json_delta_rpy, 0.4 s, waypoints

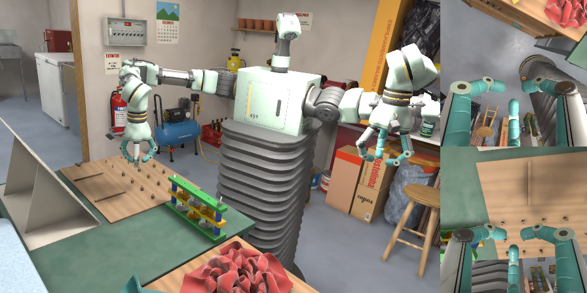R 489 -262 955, 0 0 -100, -74 -67 0, 26, tips 0 -21 132, 19 10 133, -18 11 133. L 323 421 1118, 0 0 -100, 64 -77 0, 31, tips 0 23 132, 20 -12 133, -20 -12 133. Base. Camera 1163 463 1410, -80 -49 -36, -54 84 8

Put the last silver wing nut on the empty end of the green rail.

{"right": {"position": {"x": -6.2, "y": -162.9, "z": -35.8}, "rotation": {"roll": 0.0, "pitch": 0.0, "yaw": -2.0}, "grip": 0.18, "thumb": {"thumb_x": 0.0, "thumb_y": 0.1, "thumb_z": 0.4}, "index": {"index_x": -0.5, "index_y": 0.5, "index_z": -0.1}, "middle": {"middle_x": 0.1, "middle_y": 0.0, "middle_z": 0.1}}, "left": {"position": {"x": 0.1, "y": -0.4, "z": 0.1}, "thumb": {"thumb_x": 0.0, "thumb_y": -0.2, "thumb_z": -0.1}, "index": {"index_x": 0.0, "index_y": 0.0, "index_z": 0.1}, "middle": {"middle_x": 0.0, "middle_y": 0.0, "middle_z": 0.1}}, "base": {"forward": 0.0, "left": 0.1, "turn_left": 0.0}}
